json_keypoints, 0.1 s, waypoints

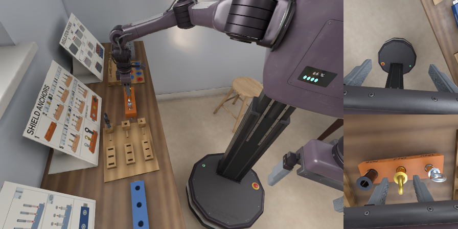R 2 -690 100, 0 0 -100, 84 55 0, 46. L 375 -19 385, 0 0 -100, 0 -100 0, 110. Base. Camera 593 -226 730, -63 -22 -75, -39 92 5
{"right": {"points": [2.4, -689.7, 220.1, -25.8, -707.9, 100.2, 29.7, -671.4, 100.0]}, "left": {"points": [375.2, -19.0, 504.7, 374.9, -83.8, 384.6, 374.9, 46.2, 384.9]}, "base": [0.0, 0.0, 0.000]}

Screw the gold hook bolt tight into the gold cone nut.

{"right": {"points": [2.5, -691.3, 222.1, -14.5, -720.1, 102.2, 18.3, -662.5, 102.0]}, "left": {"points": [375.0, -19.5, 504.2, 374.8, -84.4, 384.2, 374.9, 45.6, 384.3]}, "base": [0.1, -0.1, 0.001]}
